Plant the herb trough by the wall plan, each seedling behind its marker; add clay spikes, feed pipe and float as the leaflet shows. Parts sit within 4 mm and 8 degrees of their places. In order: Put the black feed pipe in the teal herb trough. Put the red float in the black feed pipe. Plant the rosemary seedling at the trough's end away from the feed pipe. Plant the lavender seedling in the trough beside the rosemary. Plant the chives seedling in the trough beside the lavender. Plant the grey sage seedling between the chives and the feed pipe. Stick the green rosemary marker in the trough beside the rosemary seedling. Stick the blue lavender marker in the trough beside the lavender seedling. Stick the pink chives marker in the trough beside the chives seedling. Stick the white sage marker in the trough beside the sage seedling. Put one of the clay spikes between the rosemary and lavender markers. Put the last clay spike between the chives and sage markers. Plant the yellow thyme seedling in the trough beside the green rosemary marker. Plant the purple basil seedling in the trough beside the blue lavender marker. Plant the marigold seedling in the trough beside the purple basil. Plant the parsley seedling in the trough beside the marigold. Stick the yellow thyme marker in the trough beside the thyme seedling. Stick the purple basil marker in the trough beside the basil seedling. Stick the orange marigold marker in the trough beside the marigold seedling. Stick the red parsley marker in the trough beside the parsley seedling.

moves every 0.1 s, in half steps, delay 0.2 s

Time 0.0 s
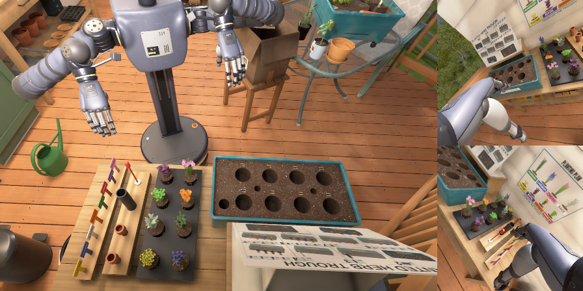C555 R411649378500600500537500407096t515488623i521606624m504606625r487607622l472604602e333642409 L510627417500600500463500593096t515512623i521394624m504394625r487393622l472396602e558608490

hold
B500500503
B500500510
B500500521
B500500532
R504500502 L504500502 B500500542
L503500504 B500500551
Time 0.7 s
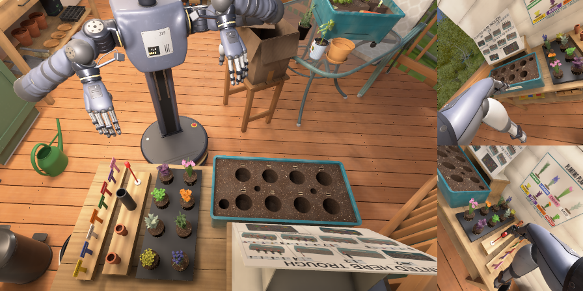C555 R417649378500600500541500409096t515488623i521606624m504606625r487607622l472604602e336642406 L513627421500600500459500591096t515512623i521394624m504394625r487393622l472396602e558608494

R504500502 L503500504 B500500559
B500500565
R502498501 B500500570
B500500574
B500500577
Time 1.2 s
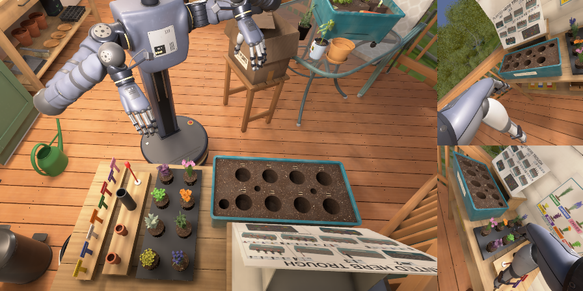C555 R446649379500600500560500420096t515488623i521606624m504606625r487607622l472604602e360642391 L532627442500600500440500580096t515512623i521394624m504394625r487393622l472396602e560608521

B500500579
B500500579
B500500578
B500500575
B500500570
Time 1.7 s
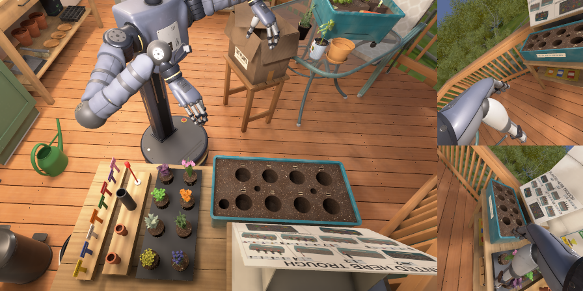C555 R485649392500600500581500441096t515488623i521606624m504606625r487607622l472604602e399642377 L548627477500600500419500559096t515512623i521394624m504394625r487393622l472396602e552608560

B500500564
B500500558
B500500550
B500500541
B500500531
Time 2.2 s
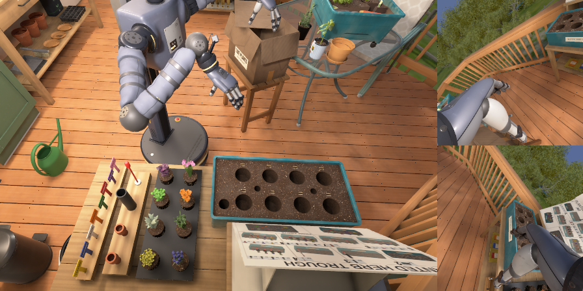C555 R511649409500600500592500461096t515488623i521606624m504606625r487607622l472604602e435642375 L553627506500600500408500539096t515512623i521394624m504394625r487393622l472396602e536608591

R497500497 B500500521
L499500496 B500500511
hold
hold
hold
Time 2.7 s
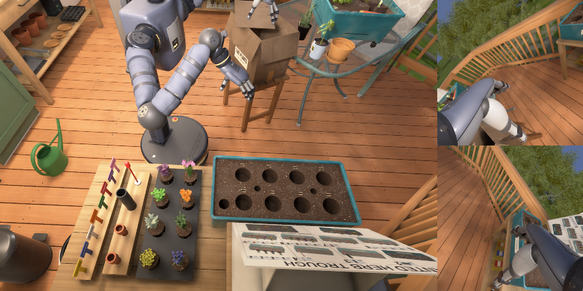C555 R522649418500600500596500471096t515488623i521606624m504606625r487607622l472604602e449642377 L553627519500600500404500529096t515512623i521394624m504394625r487393622l472396602e527608602

R500500500 L500498500
hold
L500500500
hold
L500500500
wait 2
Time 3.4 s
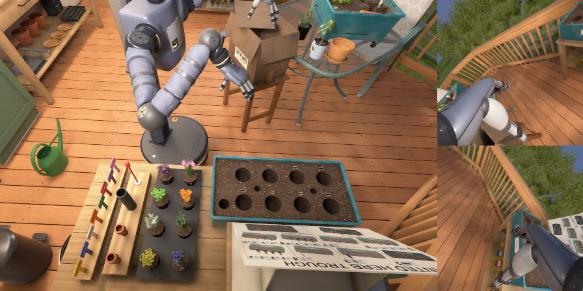C555 R522649418500600500596500471096t515488623i521606624m504606625r487607622l472604602e449642377 L553627519500600500404500529096t515512623i521394624m504394625r487393622l472396602e527608602

B503500500
B510500500
B520500501
B530500502
B539500502
B547500502
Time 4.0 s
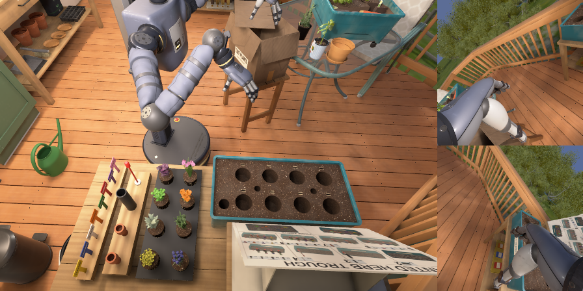C555 R527648417500600500596500471096t515488623i521606624m504606625r487607622l472604602e453642375 L558627518501600500404501529096t515512623i521394624m504394625r487393622l472396602e531608601

B554500502
B559500502
B564500503
B567500503
B568500503
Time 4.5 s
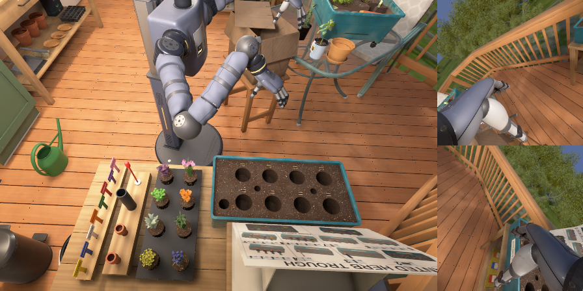C555 R555649409500600500596500471096t515488623i521606624m504606625r487607622l472604602e479642368 L586627510500600500404500528096t515512623i521394624m504394625r487393622l472396602e556608594

B567500503
B566500503
B562500503
B557500503
B551500502
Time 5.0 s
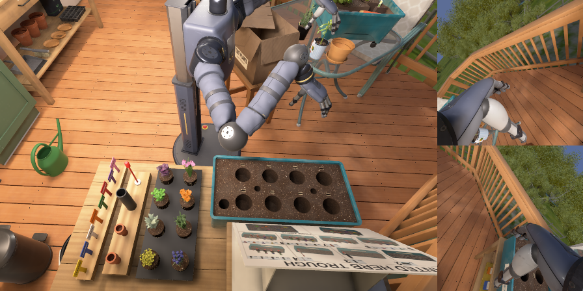C555 R592649400500600500596500472096t515488623i521606624m504606625r487607622l472604602e516642358 L621627501500600500404500527096t515512623i521394624m504394625r487393622l472396602e590608585

B544500502
B536500502
B526500501
B516500501
B507500500
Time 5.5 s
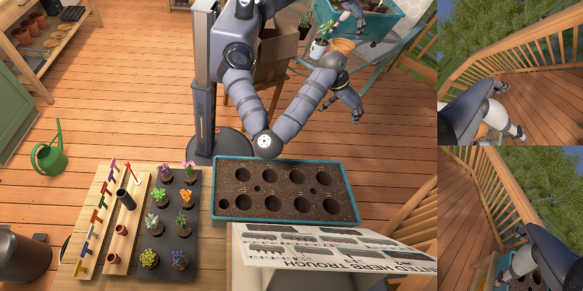C555 R616649394500600500596500473096t515488623i521606624m504606625r487607622l472604602e543642351 L645627496500600500404500527096t515512623i521394624m504394625r487393622l472396602e615608578

B501500495
B499500488
B499500479
B500500471
R501502496 L501502496 B500500464
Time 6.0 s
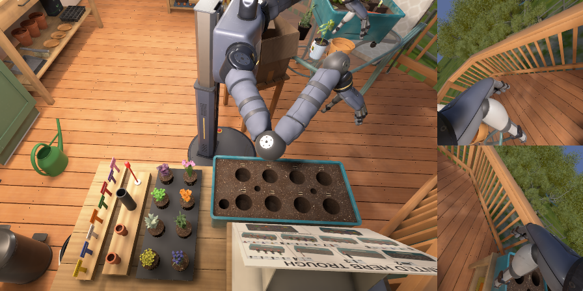C555 R616649392500600500596500471096t515488623i521606624m504606625r487607622l472604602e545642350 L647627493500600500404500529096t515512623i521394624m504394625r487393622l472396602e620608576

B500500457
B500500450
R496498500 L497498499 B500500444
B500500438
B500500433
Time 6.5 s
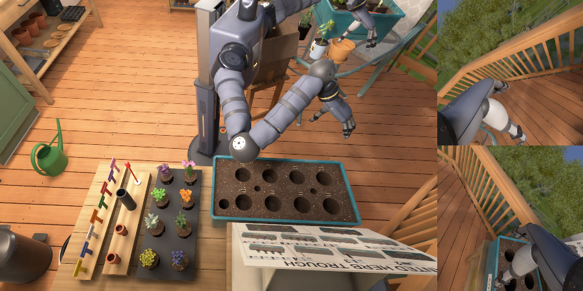C555 R600649377500600500590500457096t515488623i521606624m504606625r487607622l472604602e525642347 L647627472500600500410500543096t515512623i521394624m504394625r487393622l472396602e632608560

B500500428
B500500425
B500500422
B500500420
L500500500 B500500418
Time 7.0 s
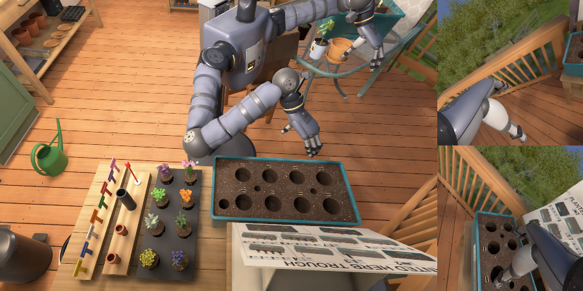C555 R568649359500600500575500434096t515488623i521606624m504606625r487607622l472604602e488642351 L638627438500600500425500566096t515512623i521394624m504394625r487393622l472396602e647608529

B500500417
B500500417
B500500419
B500500421
B499500423
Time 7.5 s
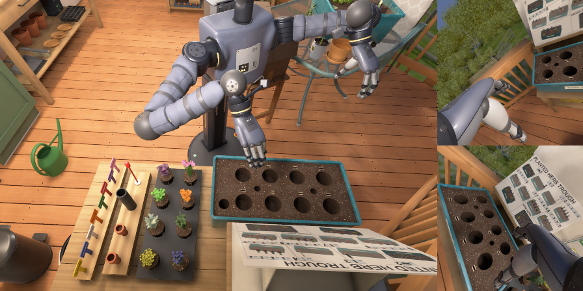C555 R526649350500600500551500414096t515488623i521606624m504606625r487607622l472604602e448642367 L618627404500600500449500586096t515512623i521394624m504394625r487393622l472396602e654608487

B499500427
B500500431
B500500436
B500500442
B500500448
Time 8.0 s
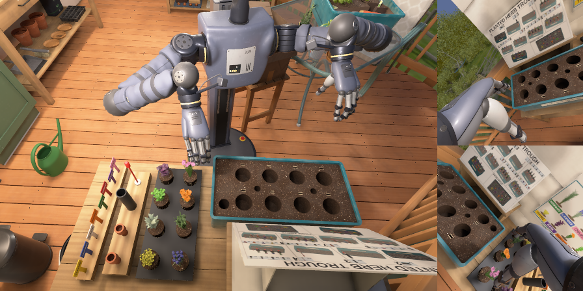C555 R488649354500600500525500403096t515488623i521606624m504606625r487607622l472604602e417642392 L591627380500600500474500597096t515512623i521394624m504394625r487393622l472396602e649608449

B500500455
R502500500 B500500462
B500500470
L504500500 B500500477
B500500485
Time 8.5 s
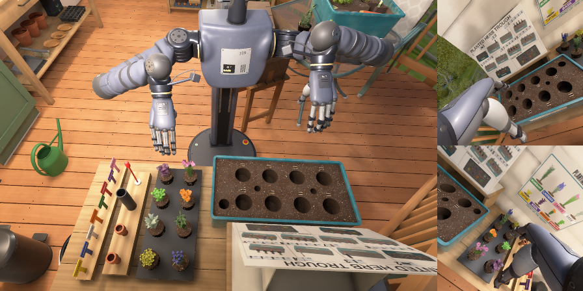C555 R465649361500600500508500400096t515488623i521606624m504606625r487607622l472604602e401642413 L571627369500600500492500600096t515512623i521394624m504394625r487393622l472396602e639608425

R504498500 B500500493
L502500502
R502500500
hold
hold
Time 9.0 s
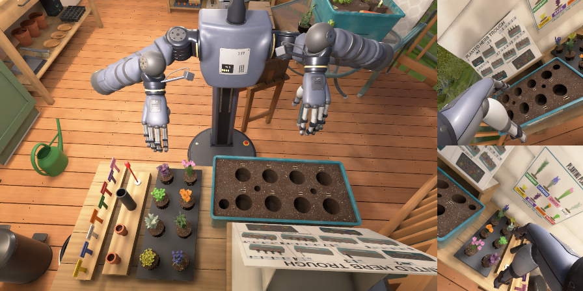C555 R461649364500600500504500400096t515488623i521606624m504606625r487607622l472604602e398642418 L567627367500600500496500600096t515512623i521394624m504394625r487393622l472396602e636608420

hold
E487504
E464510
E444515
E442515
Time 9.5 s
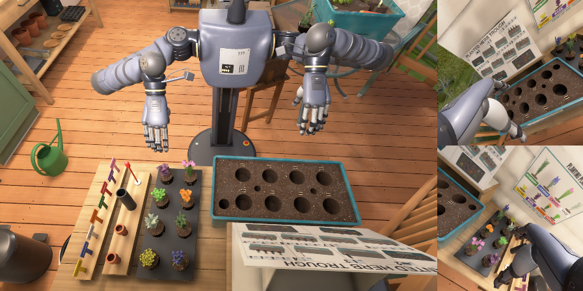C555 R461649364500600500504500400096t515488623i521606624m504606625r487607622l472604602e398642418 L567627367500600500496500600096t515512623i521394624m504394625r487393622l472396602e637608420

E460511
hold
hold
hold
hold
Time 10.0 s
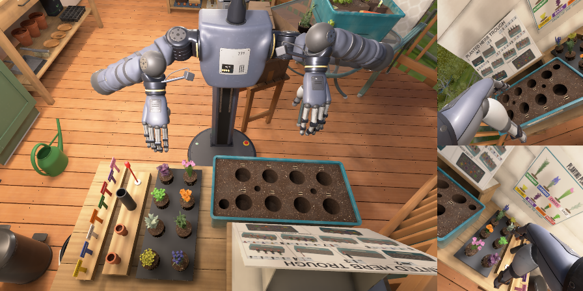C555 R461649364500600500504500400096t515488623i521606624m504606625r487607622l472604602e398642418 L567627367500600500496500600096t515512623i521394624m504394625r487393622l472396602e637608420

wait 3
Rr500498500
Ri501500500m501500500r500475500l501490505
Ri502500500m502500500r501445484l504460505
Ri502500500r502441459l507438483
Rr502462446l506448457
Rr501487462l503476456
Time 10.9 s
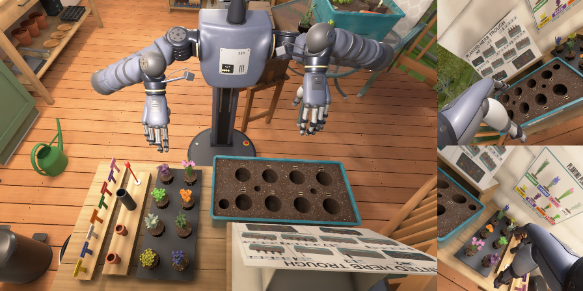C555 R461649364500600500504500400096t515488623i522605624m505606625r488564615l474577610e398642418 L567627367500600500496500600096t515512623i521394624m504394625r487393622l472396602e637608420

Rr501498484l500497473
Rr501500496l500500493
R500498500t500505501i501492501m500495500l501501496
R497490497t500512501i501485501m500488500
R490486490500502500500i500486501m500488500
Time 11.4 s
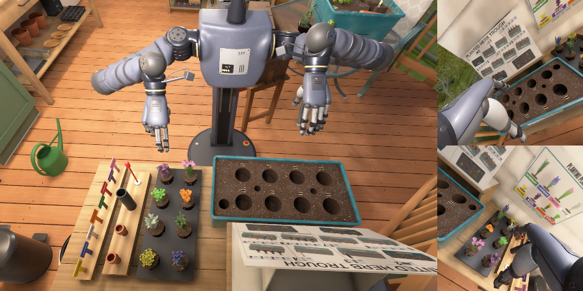C555 R461649364500600500504500400096t515488623i523605624m506606625r490540567l478538562e398642418 L567627367500600500496500600096t515512623i521394624m504394625r487393622l472396602e637608420

R476492477500504500500t500513500i500489500m500488500
R463504461500508500500t500513500i500489500m500488500
R448522448500514500500t500514500i500489500m500488500
R437536438500518500500t500511500i500496500m501488500
R434542435500518500500t500504500i500495500m501495500
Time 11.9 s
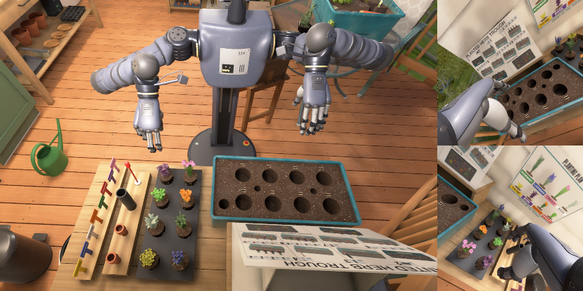C555 R455648357500600500500500400063t515507624i524584626m506587625r491540566l479540560e398642419 L567627368500600500496500600096t515512623i521394624m504394625r487393622l472396602e637608420

R434542433498518500500t500503500m500496500
R434542433498518500500t500504500i500496500r500500499
R434542435498518500500t501516498i499492499m499492498r500500497l500500498
R440538442498518500500t500504500i500498500m500497500r499500500l500499500
R448534448498516502500t500497500i500502500m500501500
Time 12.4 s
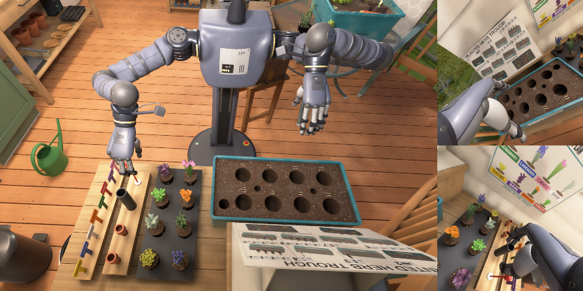C555 R439658341501600501484501401047t515516624i524577626m506578625r491540566l479540560e397645421 L567627367500600500496500600096t515512623i521394624m504394625r487393622l472396602e637608420

R460528458498512502500l500500501
R470522466
R479514478500504500500
R487508487500502500500
R495502495
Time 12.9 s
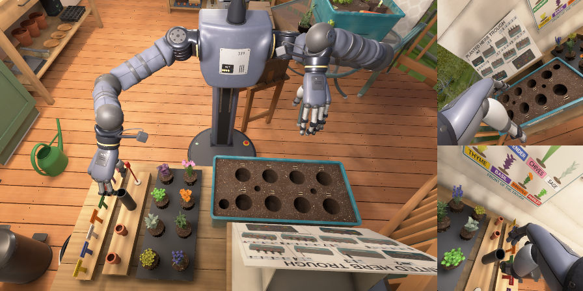C555 R425667327500600500472500404045t515517624i524577625m506577625r490540566l479539560e399648419 L567627367500600500496500600096t515512623i521394624m504394625r487393622l472396602e637608420

hold
hold
hold
hold
R498512500
R498526500
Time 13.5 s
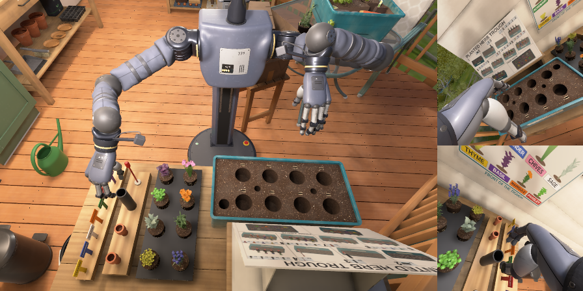C555 R424668326500600500472500404045t515517624i524577625m506577625r490540566l479539560e399648418 L567627367500600500496500600096t515512623i521394624m504394625r487393622l472396602e637608420

R498544498
R498558498498500500500e493514516
R498560500
R500552502
R502538502
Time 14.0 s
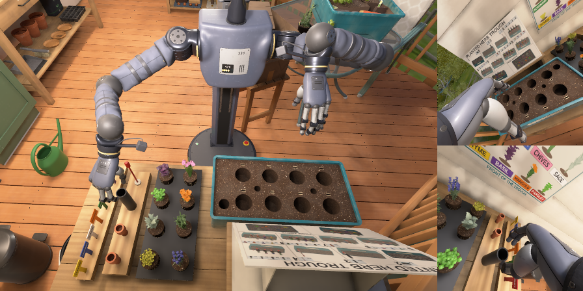C555 R423675326500600500472500404045t515517624i524577625m506577625r490540566l479539560e399651420 L567627368500600500496500600096t515512623i521394624m504394625r487393622l472396602e637608420

R502524500
hold
R500502500
hold
hold
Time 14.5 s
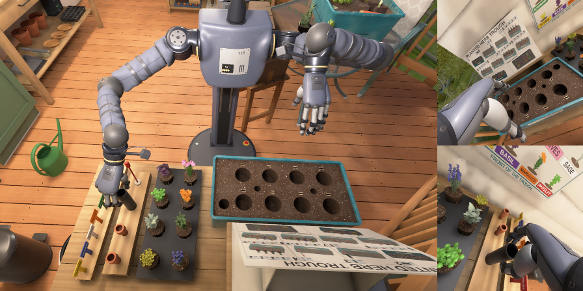C555 R423686326500600500472500404045t515517624i524577625m506577625r490540566l479539560e398653422 L567627367500600500496500600096t515512623i521394624m504394625r487393622l472396602e637608420

hold
Rt500505500i500496500m500496500
Ri500495500
Rt500505500i500495500m500495500
Rt500504500i500495500m500495500
Ri500495500
Rt500503500i500495500m500496500
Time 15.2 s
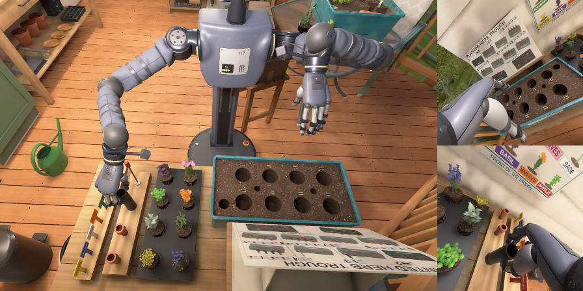C555 R423686326500600500472500404035t515522624i524572625m506573625r490540566l479539560e398653422 L567627367500600500496500600096t515512623i521394624m504394625r487393622l472396602e637608420

Rt500499500i500494500m500495500
Ri500500499
Rt500503500i500498500m500500499
Rt500511498i499497499m500500499r500500498l500500498
Rt501513498i499495499m500498499r500500497
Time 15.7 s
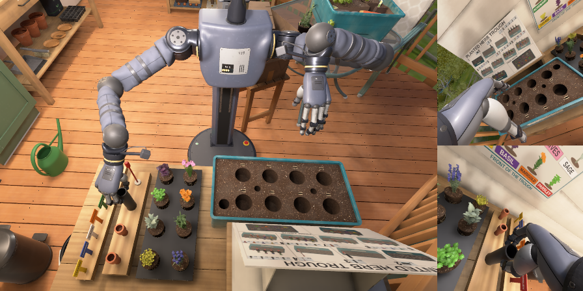C555 R423686326500600499472499404031t515521624i524567625m506567625r490540566l479539560e398653422 L567627367500600500496500600096t515512623i521394624m504394625r487393622l472396602e637608420

Rt501510498i499494498m500496499l501500497
Rt501510498i499493498m500495499r500500497
Rr500500497l501501498
Rl501500498
Rt501511498r500500497l500500498
Rl500500498
R500498500m500495498r500501497l500500498
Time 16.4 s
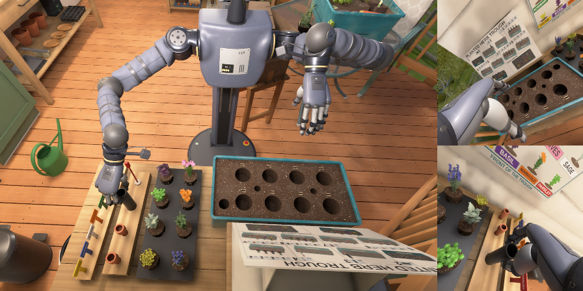C555 R423686326500600500472500404029t515524624i524567625m506568625r490540561l479540555e398653422 L567627367500600500496500600096t515512623i521394624m504394625r487393622l472396602e637608420

R500488500t501512497i499493498l500501498
R500474500r500501498l500501498
R500458500t501513497i499492498r500501498
R502444500l500501499
R504432499
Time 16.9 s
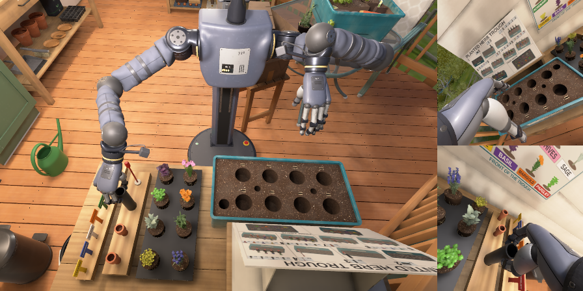C555 R423682325500600500472500404029t515524624i524567625m506568625r490541557l478541552e398653422 L567627367500600500496500600096t515512623i521394624m504394625r487393622l472396602e637608420

R506426501500500498500t501514497m500494499r500502499
R516424500499500496500
R529426500499500496500m500494498
R547432500499500496500t502514497
R562438501499500494500e523476466
